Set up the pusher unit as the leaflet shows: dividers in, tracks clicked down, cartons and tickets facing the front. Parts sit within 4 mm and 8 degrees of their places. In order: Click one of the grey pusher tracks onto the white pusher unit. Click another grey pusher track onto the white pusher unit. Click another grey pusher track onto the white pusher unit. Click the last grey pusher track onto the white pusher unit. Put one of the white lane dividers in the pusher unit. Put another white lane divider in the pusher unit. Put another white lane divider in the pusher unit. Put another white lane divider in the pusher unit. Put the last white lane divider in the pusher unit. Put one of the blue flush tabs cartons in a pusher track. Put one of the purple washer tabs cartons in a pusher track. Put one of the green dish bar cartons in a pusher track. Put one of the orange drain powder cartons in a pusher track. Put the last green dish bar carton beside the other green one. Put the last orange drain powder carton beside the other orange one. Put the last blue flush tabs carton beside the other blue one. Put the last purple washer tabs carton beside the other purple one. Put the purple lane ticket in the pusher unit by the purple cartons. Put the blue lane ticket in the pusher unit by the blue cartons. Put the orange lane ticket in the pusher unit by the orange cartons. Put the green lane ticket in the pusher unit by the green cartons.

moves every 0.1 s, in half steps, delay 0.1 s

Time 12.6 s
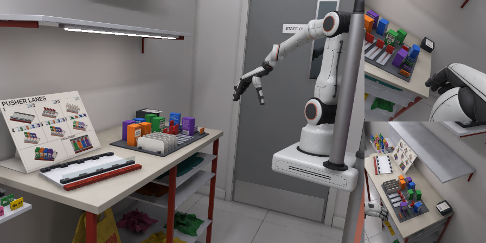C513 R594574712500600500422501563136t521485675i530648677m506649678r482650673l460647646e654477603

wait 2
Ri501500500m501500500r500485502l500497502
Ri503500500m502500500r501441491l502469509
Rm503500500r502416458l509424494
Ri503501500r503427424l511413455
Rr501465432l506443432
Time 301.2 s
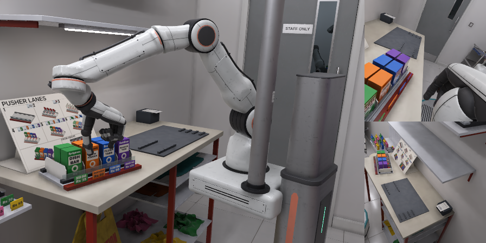C513 R436591524491598520566491575038t521526676i521608678m509562605r486557594l470556584e512497524

done
